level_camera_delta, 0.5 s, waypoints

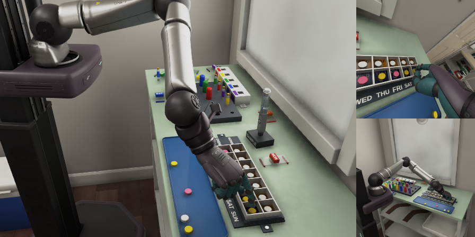R 108 535 538, 0 100 0, 80 0 -59, 0, tips 32 78 95, 29 110 122, 5 40 64, -10 38 59, -22 37 54. Base. Camera 571, 0 51 86, 100 1 0

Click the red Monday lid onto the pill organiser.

R518489610500500500500t500500500i500500499m500500500r500500500l500500500
